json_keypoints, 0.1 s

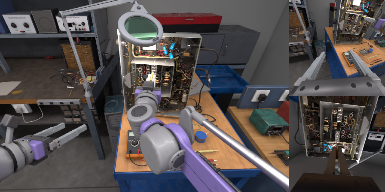R 556 -45 1256, 99 -17 0, 17 99 0, 7. L 379 222 1176, 85 -37 -37, -31 -93 21, 80. Camera 47 -2 1533, 81 -2 -58, -3 -100 0
{"right": {"points": [437.7, -24.6, 1255.9, 553.8, -57.8, 1255.6, 558.3, -31.5, 1255.6]}, "left": {"points": [276.6, 266.2, 1219.9, 363.6, 175.5, 1186.4, 394.4, 268.2, 1165.0]}}

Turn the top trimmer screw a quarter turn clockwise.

{"right": {"points": [438.7, -25.7, 1254.8, 555.3, -55.7, 1254.6, 558.7, -35.7, 1254.6]}, "left": {"points": [277.1, 266.1, 1219.8, 364.0, 175.4, 1186.3, 394.9, 268.1, 1164.8]}}
